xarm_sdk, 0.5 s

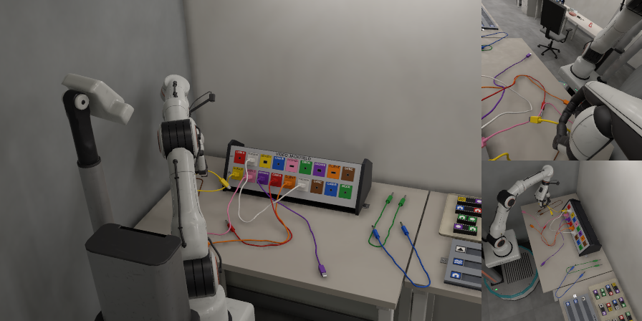R 538 200 166, 18 -11 -98, -88 -46 -11, 0, tips 26 59 154, 26 77 157, 9 64 89, -15 61 80, -31 60 72. Base. Camera -968 -630 1178, 79 36 -50, 38 -92 -7
arm.set_servo_cartesian([538.0, 199.6, 165.9, -173.3, -10.5, -63.7])
arm.set_gripper_position(0)
arm.move_thumb(25.8, 59.2, 154.0)
arm.move_index(26.1, 77.4, 156.9)
arm.move_middle(9.3, 63.8, 88.7)
arm.move_ring(-14.7, 61.0, 79.7)
arm.move_little(-31.4, 59.7, 72.2)
base.move(0.0, 0.0, 0.0)

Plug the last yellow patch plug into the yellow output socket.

arm.set_servo_cartesian([532.4, 194.8, 180.3, -174.4, -11.5, -64.9])
arm.set_gripper_position(3)
arm.move_thumb(26.2, 68.1, 149.7)
arm.move_index(28.1, 68.2, 151.7)
arm.move_middle(9.3, 63.9, 88.7)
arm.move_ring(-14.6, 60.7, 79.5)
arm.move_little(-30.8, 59.7, 72.1)
base.move(-0.1, -0.1, 0.0)
